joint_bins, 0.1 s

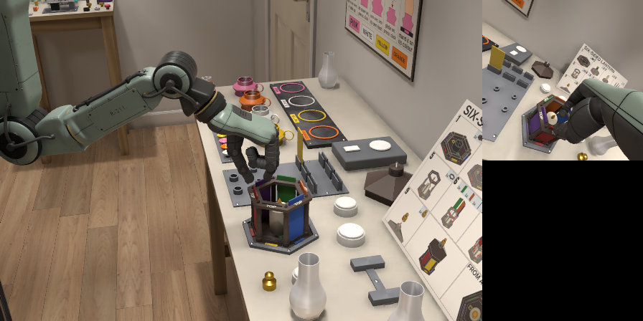R joints 34 -9 127 4 -76 -7, 460 -212 987, 8 -5 -100, 89 -45 10, 6, tips 19 38 149, 21 74 150, 8 52 83, -13 50 76. Torso joints 767. Base. Camera 20 -1108 1556, 36 80 -47, 90 -43 -3

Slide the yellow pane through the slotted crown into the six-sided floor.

114 132 125 117 126 140 11 128 128 128 128 128 128 128 128 128 128 128 128 128 128 128 128
